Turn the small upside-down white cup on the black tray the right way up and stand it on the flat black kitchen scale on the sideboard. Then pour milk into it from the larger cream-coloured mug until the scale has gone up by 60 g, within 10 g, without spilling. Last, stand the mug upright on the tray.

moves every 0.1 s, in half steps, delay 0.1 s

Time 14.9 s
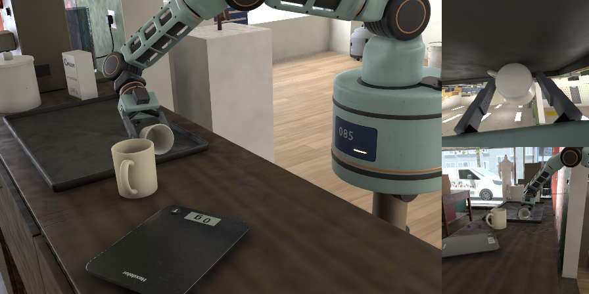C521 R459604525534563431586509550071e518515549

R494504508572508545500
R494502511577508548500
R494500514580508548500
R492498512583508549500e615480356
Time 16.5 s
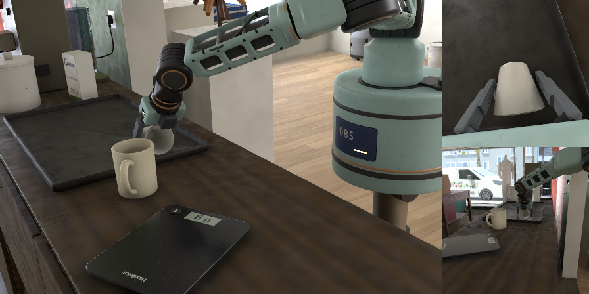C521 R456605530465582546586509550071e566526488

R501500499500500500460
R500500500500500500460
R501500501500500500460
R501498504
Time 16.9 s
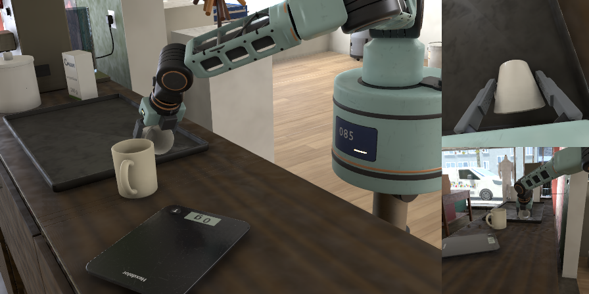C521 R456605530465582546586509550070e566526488

R501498504500500500460
R500498503500500500490
R500488500500500500490
R500468500500500500490e506488500
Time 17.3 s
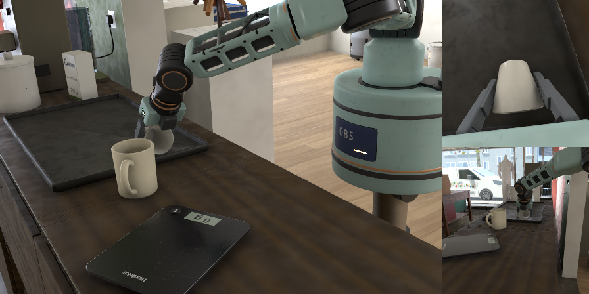C521 R456605530465582546586509550063e566526488

R500448500e508480500
R501438501
R504444502
R500464500
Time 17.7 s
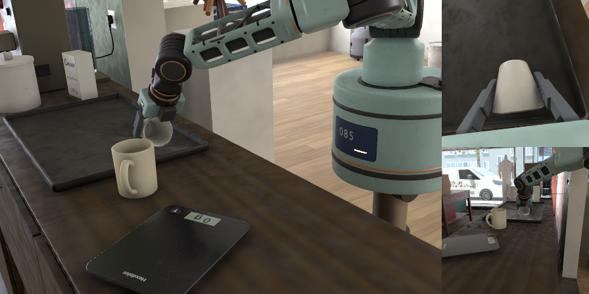C521 R456599530465582546586509550063e567523488

R499484501
hold
hold
hold
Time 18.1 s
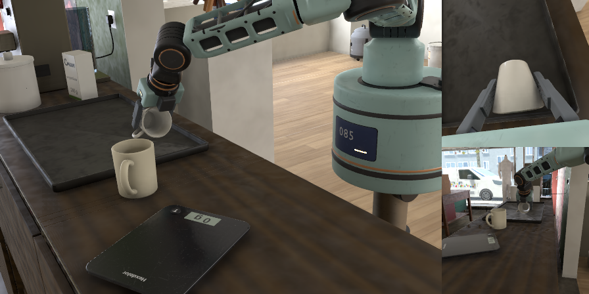C521 R456595530465582546586509550063e567521488

R500500500
R501500499
hold
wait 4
R505480479493502501500
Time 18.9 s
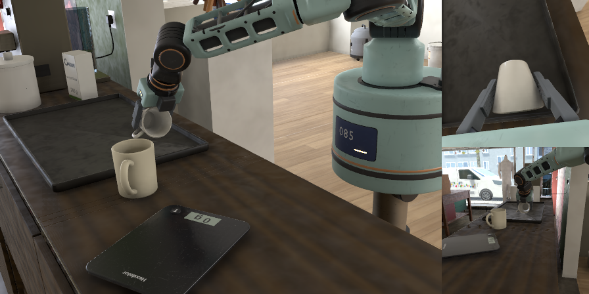C521 R456595530465582546586509550063e567521488

R509462454483504502500
R514440421470506503500
R519430400462510503500
R523426383455512501500
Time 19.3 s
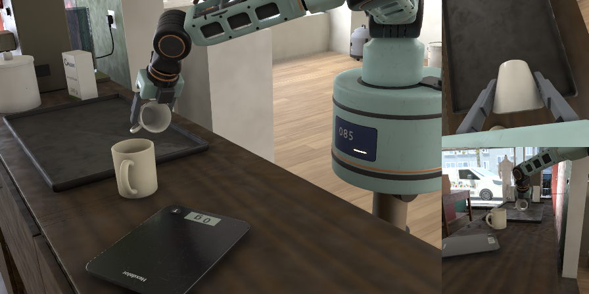C521 R457589521465585538587515547063e569516489

R525428374450514499500e523432519
R524436361448514499500e520440519
R524444352445516496500e518448519
R529454345442516496500e512454519
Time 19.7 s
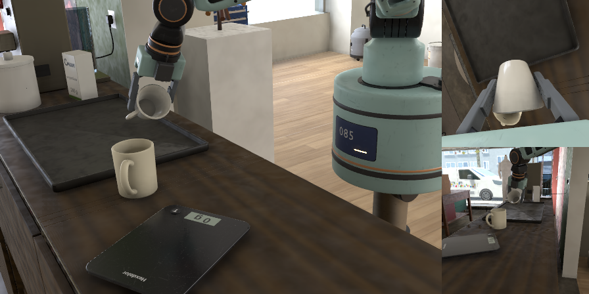C521 R461578501466593516590527534063e573504492

R529464343441518492500e506464519
R530480341441518489500e501474516
R529492340440518488500e492482512
R529508343440518485500e488494508
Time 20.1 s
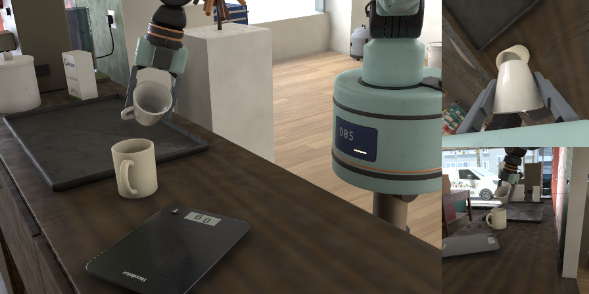C521 R465572471471594485594531512063e574498495

R527518344441518484500e481506504
R527532347443516479500e474518502
R527546350444516478500e469528499
R527558355449514477500e465540494
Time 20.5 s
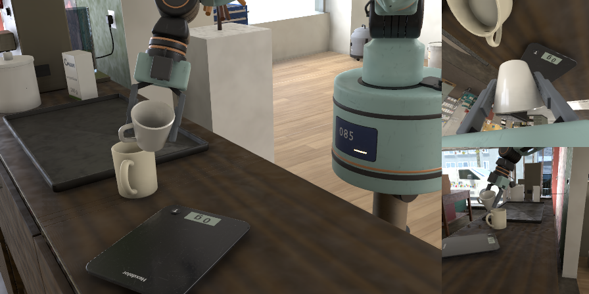C521 R469576448476589460597524496063e572498495

R525566365451512477500e461550493
R523572378456510478500e459558491
R518574396463508480500
R514570421472506485500
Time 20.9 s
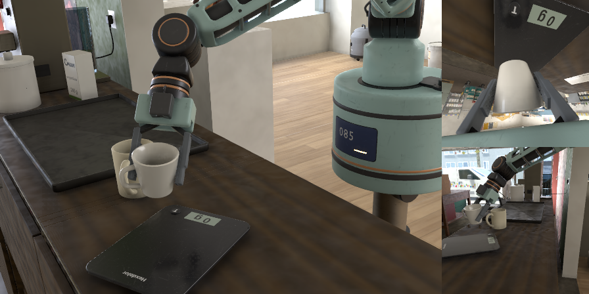C521 R473586426483578439598509485063e566506495

R511560447479506489500
R507540472
hold
hold
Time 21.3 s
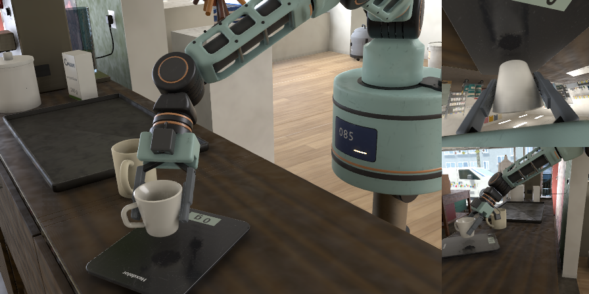C521 R474595417486571431598501481063e562514494

R500502500
R496502501
hold
hold
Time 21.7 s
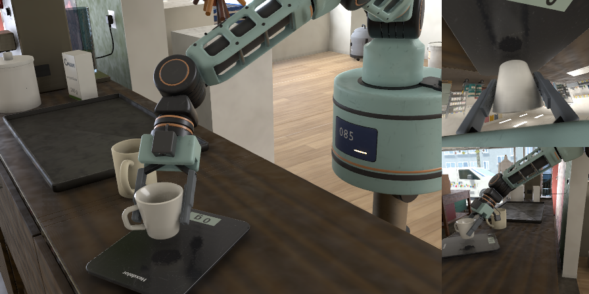C521 R474596417486571431598501481063e562514494

R500504503
R501512501
R503520500499498499500
R503524500
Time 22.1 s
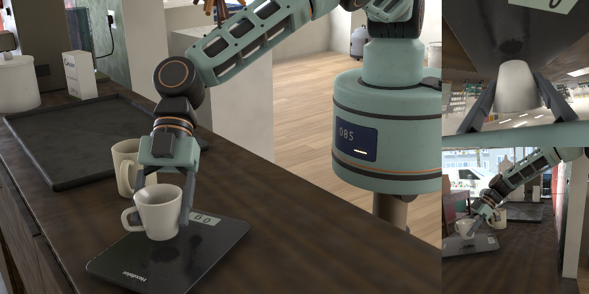C521 R474597417486571431598501481063e561515494

R501522501
R500520503500500500517
hold
R501506501
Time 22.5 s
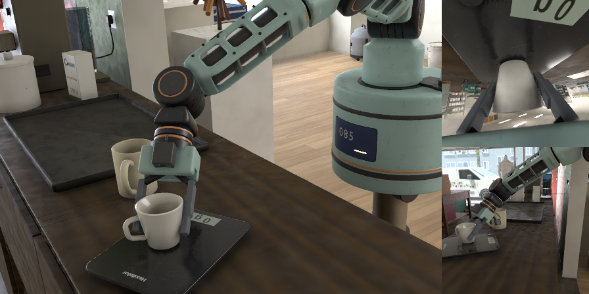C521 R474601417487571431598501482063e560517494

hold
hold
hold
hold
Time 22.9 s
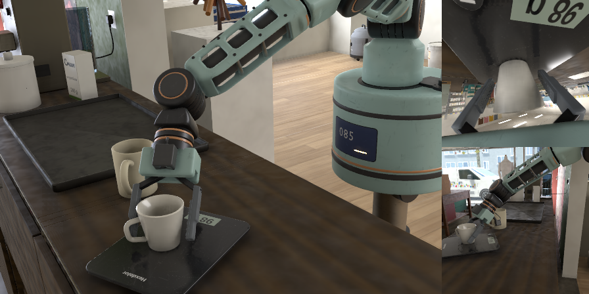C521 R474601417486571431598501481080e560517494

hold
R502484511e509490498
R505468523
R508446539
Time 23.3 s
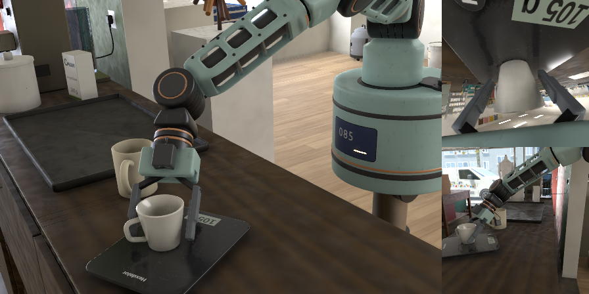C521 R474600419486571431598501481080e561516494

R507434551501500499500
R499432561507500499500
R489434570514500498500
R476442583526498495500e499466517
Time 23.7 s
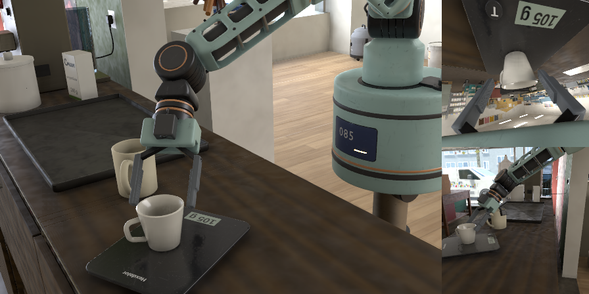C521 R474591426487572432598501481080e563508496

R458452596534498493500e485490514
R439466608547498492500
R425474619554498491500
R422478622557498491500
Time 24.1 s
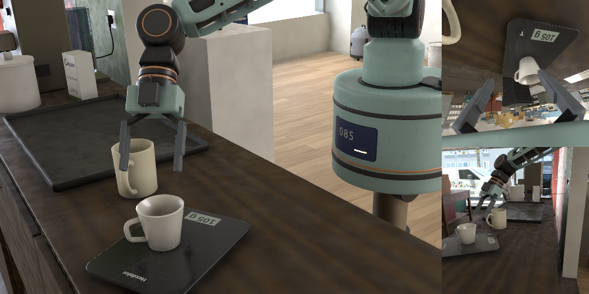C521 R468583442490585448598500483080e561504498

R425478619554498491500
R435480604547500492500
R449482583540500493500
R468488554526500495500
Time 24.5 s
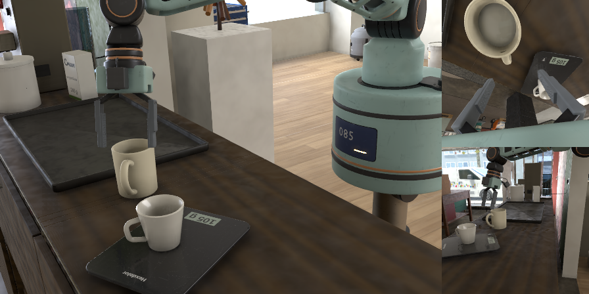C521 R456580461496597475599500484080e549511503

hold
hold
hold
hold
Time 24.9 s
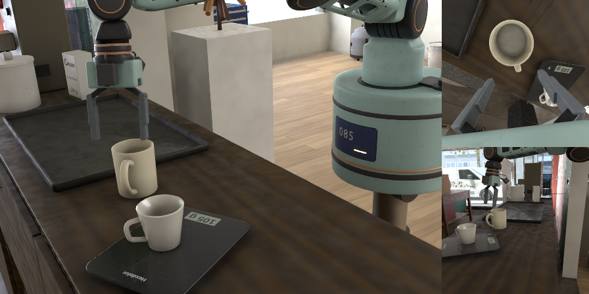C521 R453579466498598483599499484080e543515507

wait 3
R500498497
R500498497
hold
hold
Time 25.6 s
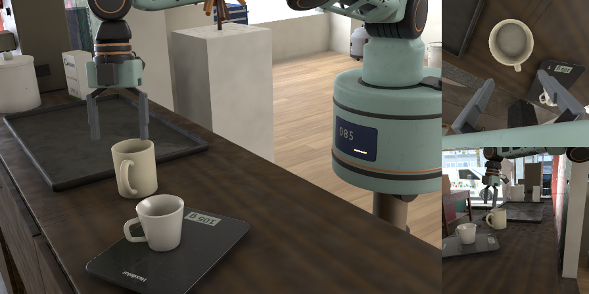C521 R453579465498598483599499484080e543515507

hold
hold
R501498501
R500508497501498501460
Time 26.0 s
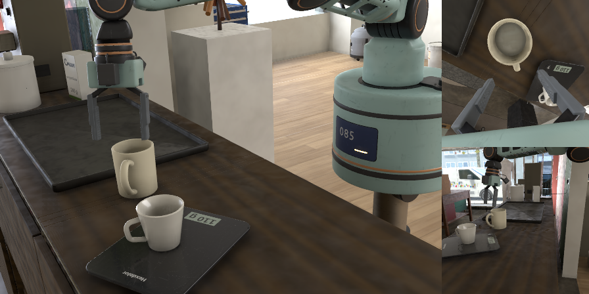C521 R454578465498598483599499484080e543516507

R506520489501494501500e503516489
R511540482501490501500e503528486
R509564478e502538485
R505582479500494500500e498544486
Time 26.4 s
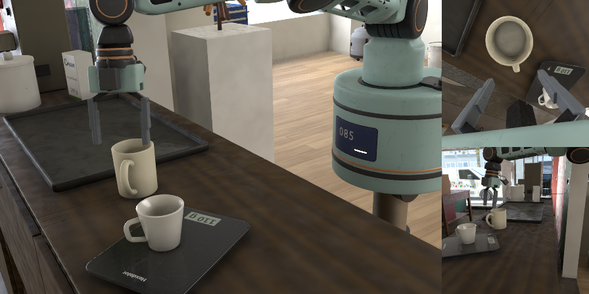C521 R454581464498599483599500486080e544517506

R504590480
R503586483
R502582485
R500570489
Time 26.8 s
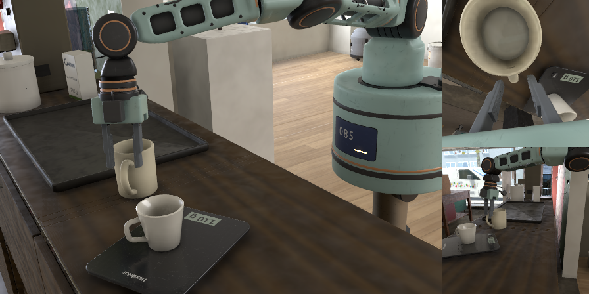C521 R454595460498599483599500489040e543525504

R498552491
R500534494
hold
hold
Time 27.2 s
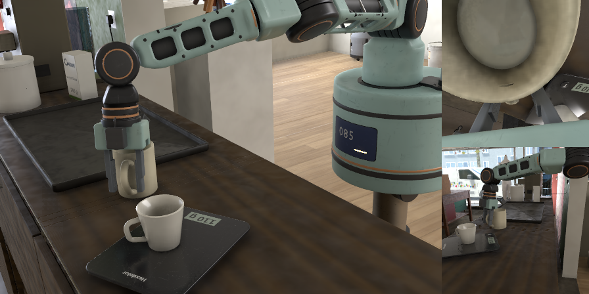C521 R454606458498599483599500489040e542531504

hold
R501500501500500500460
hold
hold
hold
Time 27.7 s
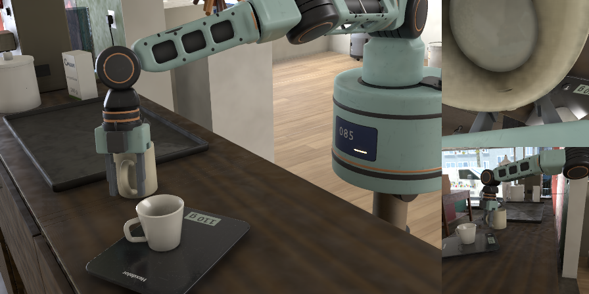C521 R454606458498599483599500489040e542531504

hold
hold
R500498500
hold
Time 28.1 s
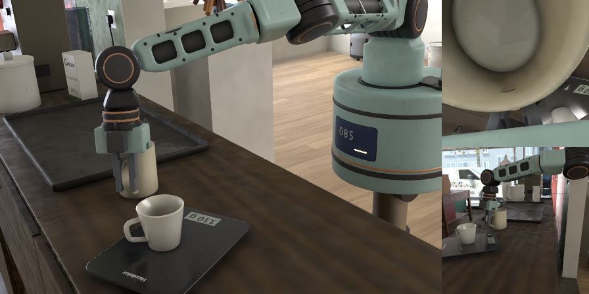C521 R454606458498599483599500489014e542531504

R500492500
R500482500
R501472501
R500464503
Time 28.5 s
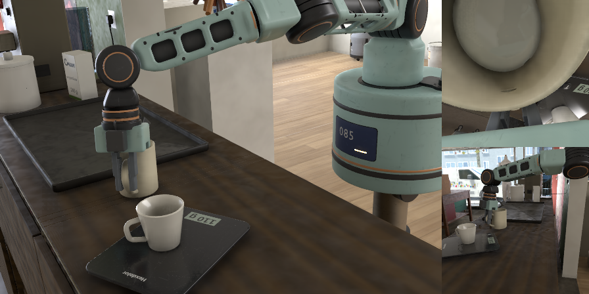C521 R454605458498598482599500489014e542531504

R503468500
R503474500
hold
R501490501503500500500
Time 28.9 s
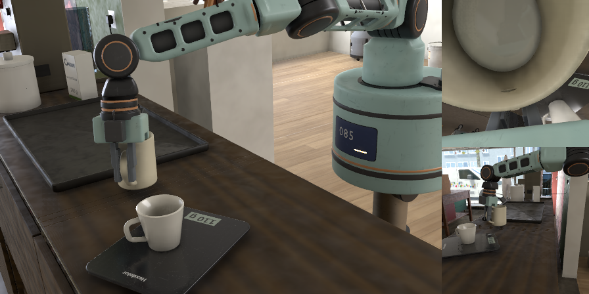C521 R454601458498598482599500489014e542528504

hold
R501496504
R504496504503496500500
R520496506503480500500
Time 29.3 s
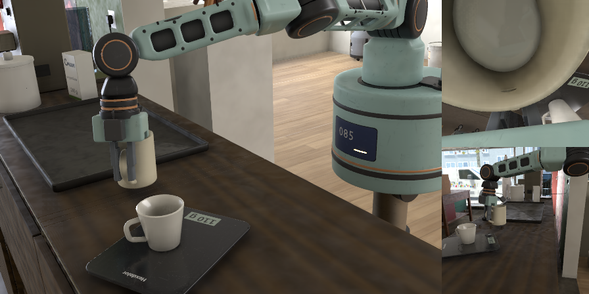C521 R454601458498599483599500489014e542528504

R539496507503460500500e530478480
R562496511503436500500e545464472
R580496516504416499500e553456472
R588494525504404499500e553448475
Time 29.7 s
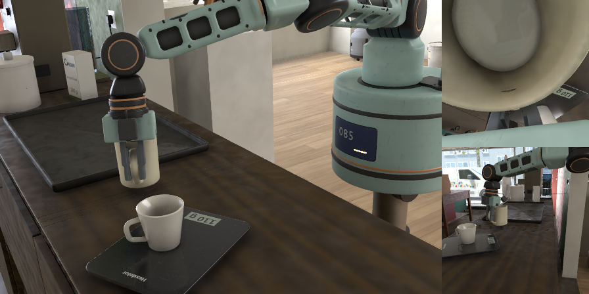C521 R460601459502599483599501513014e546525501

R591496533503396497500e555448479
R588496542501394499500
R583498549501392499500
R576500555503392500500
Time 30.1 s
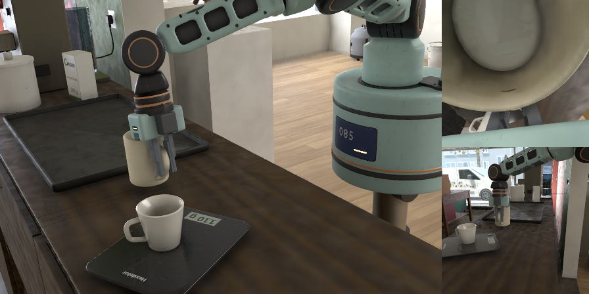C521 R477601465512599488570500571014e556514497

R568502562503390500500e538452497
R555504566503392500500e533458500
R547508566503396500500e527464502
R537510558501410501500e521470502
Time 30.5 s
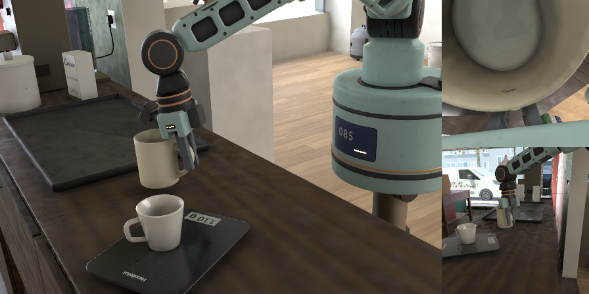C521 R486602473517598496523500597014e560508497

R525516548500428500500e514480503
R511516533500452500500e507490502
R505516520499472501526e503498500
R501510513
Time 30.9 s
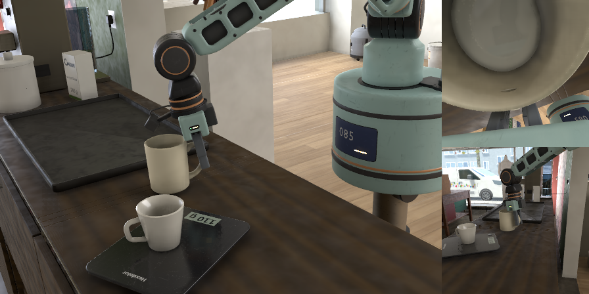C521 R490605480518598503484500599014e562505498

hold
R501500501500498503500
hold
hold
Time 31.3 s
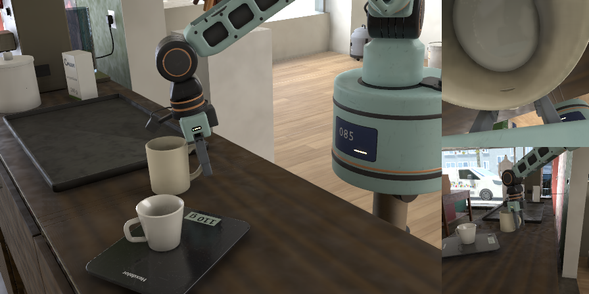C521 R490606481517599503480500598040e562504498

R501498499499500501500
R496494498497500511500
R492490497495500527500
R485484495490500545500
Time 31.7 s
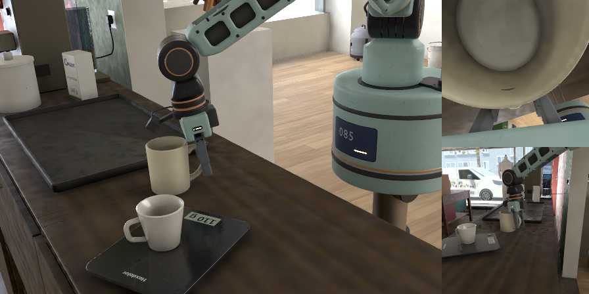C521 R490606481514599503480500598040e563504497

R479478495486500559500
R476476495485500566500e589444494
R473476498486500567500
R476478498488500560500
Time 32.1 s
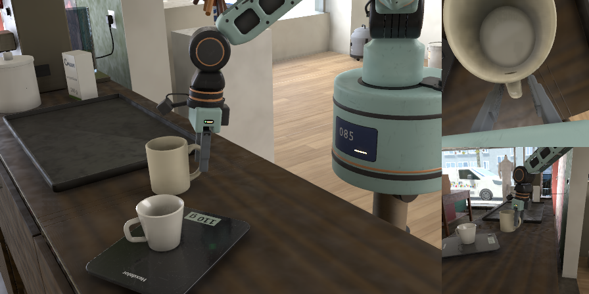C521 R486603480482598496480501598040e575495496

R482482498490500551500
R489488500495500532500
hold
hold
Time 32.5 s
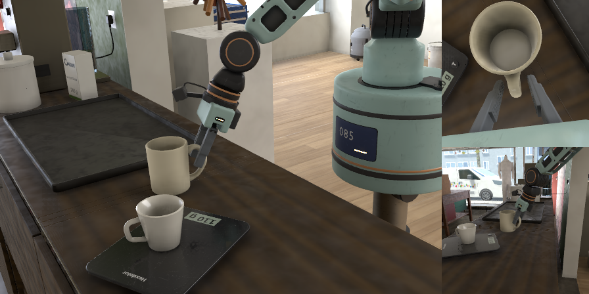C521 R483600480457590491480500598040e583489497

hold
hold
hold
hold
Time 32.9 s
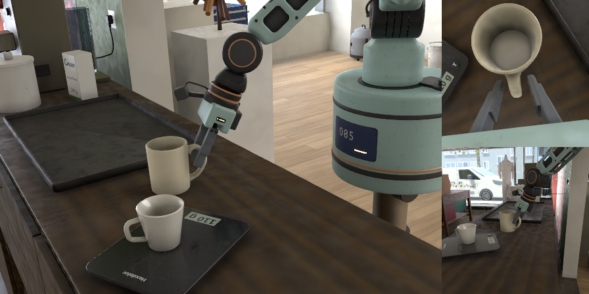C521 R483600480455589491480500598040e584489497

hold
R500498503
R501498504
hold
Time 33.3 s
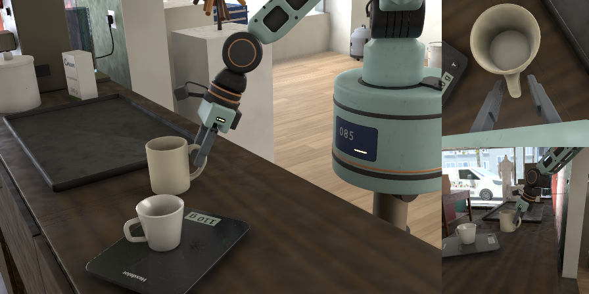C521 R483600480455589491480500598040e584489497

hold
R501498499499500501500
hold
hold
